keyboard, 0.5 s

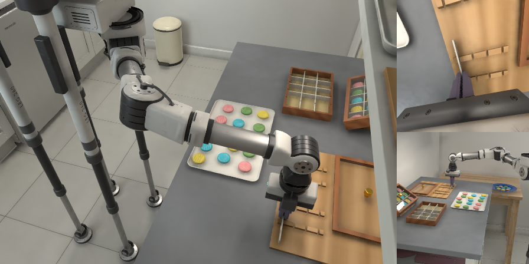R 208 729 454, -1 100 0, 95 1 -31, 3. Base. Camera 758, -1 69 72, 100 2 0

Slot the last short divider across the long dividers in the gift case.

> d4 r27 w9 e2 x2
